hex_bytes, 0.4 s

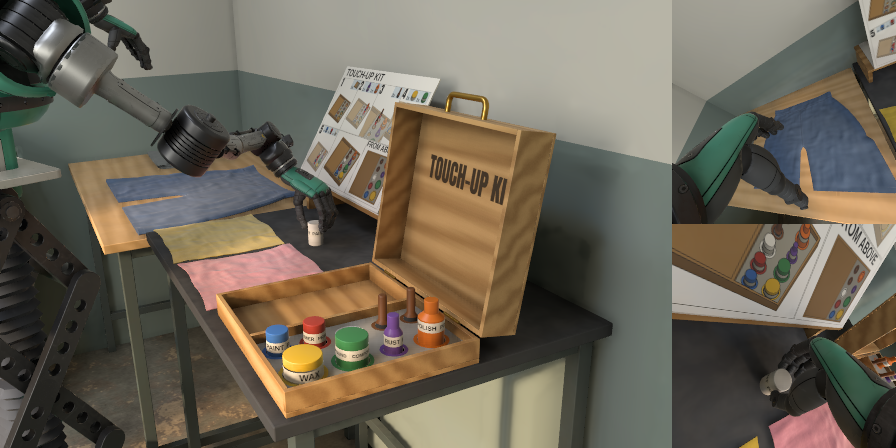R -63 461 1405, 0 100 1, 96 0 -27, 33, tips 15 23 124, 21 71 125, 4 71 126, -13 71 122, -28 74 110. L -538 126 1724, 0 100 0, -67 0 -74, 96, tips 15 12 123, 21 -106 124, 4 -106 125, -13 -107 122, -28 -104 102. Base. Camera 509, -1 31 95, 100 3 0

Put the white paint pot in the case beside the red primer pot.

800800800800800800DE280C88D7CF8017D27E98008147EF8008008007FE7E5801800800800800800800000800800800800800800800800800800800800800800800800800800
